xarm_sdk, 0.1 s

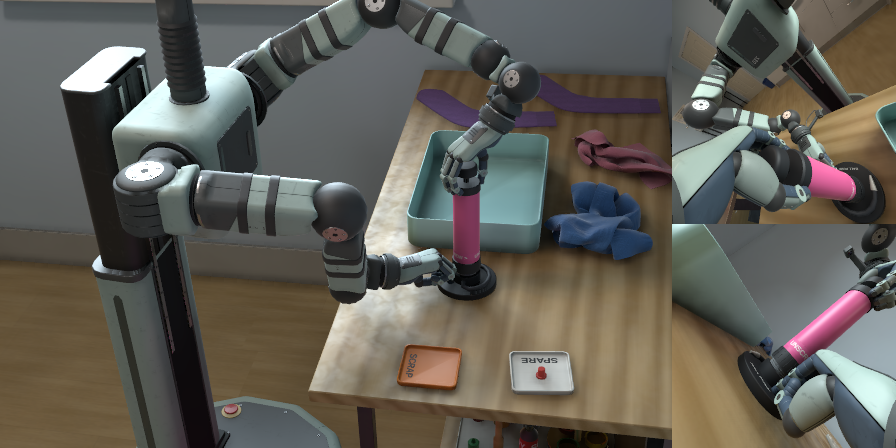R 474 104 17, 55 32 -77, 67 38 64, 0, tips 18 37 67, 14 42 105, 5 37 62, -9 34 56. L 502 132 220, 0 0 -100, 77 63 0, 44, tips 12 -11 105, 18 -67 105, 3 -68 105, -10 -62 102. Base. Camera 831 -1401 1158, -30 79 -54, 95 31 -7
right.set_servo_cartesian([473.5, 103.9, 17.2, 140.3, -0.4, 119.5])
right.set_gripper_position(0)
right.move_thumb(17.8, 37.1, 67.4)
right.move_index(14.1, 42.4, 105.2)
right.move_middle(5.1, 36.7, 62.3)
right.move_ring(-8.5, 33.7, 55.7)
left.set_servo_cartesian([501.9, 132.2, 220.1, 180.0, 0.0, 129.4])
left.set_gripper_position(460)
left.move_thumb(11.9, -11.2, 104.6)
left.move_index(18.3, -67.1, 105.3)
left.move_middle(2.9, -67.7, 105.3)
left.move_ring(-10.1, -62.4, 102.1)
base.move(0.0, 0.0, 0.0)

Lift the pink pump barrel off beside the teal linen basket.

right.set_servo_cartesian([472.6, 103.2, 10.4, 140.9, 0.0, 119.6])
right.move_thumb(18.0, 37.2, 67.8)
right.move_index(14.9, 38.1, 103.4)
right.move_middle(5.1, 36.7, 62.2)
right.move_ring(-8.8, 33.9, 55.4)
left.set_servo_cartesian([501.9, 131.1, 221.4, 180.3, 0.4, 156.4])
left.set_gripper_position(305)
left.move_thumb(15.5, -40.5, 97.5)
left.move_index(17.3, -50.0, 102.2)
left.move_middle(3.4, -57.6, 103.3)
left.move_ring(-10.1, -62.0, 102.1)
base.move(0.1, -0.1, 0.0)
